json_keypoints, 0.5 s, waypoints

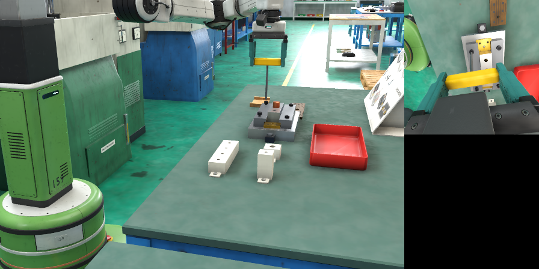R 710 106 191, 0 0 -100, 100 8 0, 83. Base. Camera 911 -1238 398, -28 91 -31, 96 29 -1
{"arm": {"points": [710.3, 106.0, 310.5, 658.8, 102.5, 190.6, 761.5, 110.3, 190.5]}, "base": [0.0, 0.0, 0.000]}

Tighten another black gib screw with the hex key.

{"arm": {"points": [710.9, 106.5, 310.6, 665.0, 97.9, 190.7, 756.5, 114.7, 190.6]}}
